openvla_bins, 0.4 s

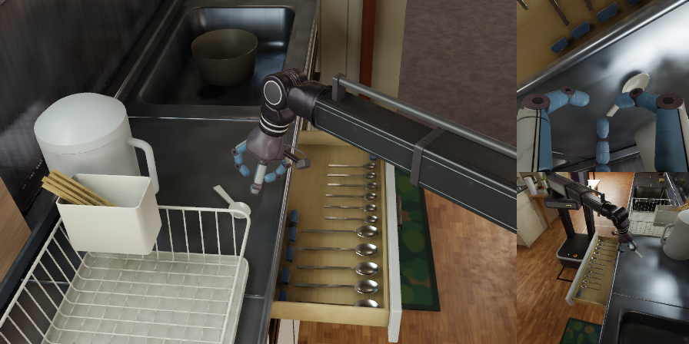R -7 22 1293, -24 74 63, -89 10 -45, 40, tips 0 -30 133, 23 13 132, -24 13 132. Camera 973, -7 -78 -62

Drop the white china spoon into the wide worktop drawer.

91 134 132 126 141 86 75 128 128 128 130 129 129 127 129 129
